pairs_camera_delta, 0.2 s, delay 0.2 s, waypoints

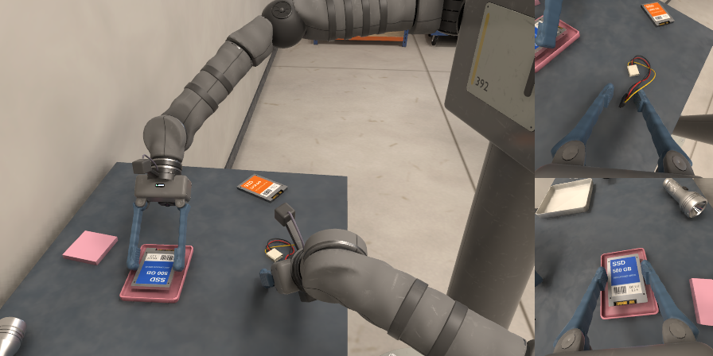R -205 154 848, -4 96 -28, -100 -2 7, 68. L 25 173 831, -25 23 94, 93 -21 30, 41. Camera 627, -2 -83 -55

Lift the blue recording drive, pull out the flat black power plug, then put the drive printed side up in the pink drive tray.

R: position x=+0 y=+4 z=+2 rotation rx=-0.1 ry=-0.1 rz=+0.1 grip=+5 | L: position x=+0 y=+0 z=+0 rotation rx=-0.6 ry=-0.4 rz=+0.4 grip=+60
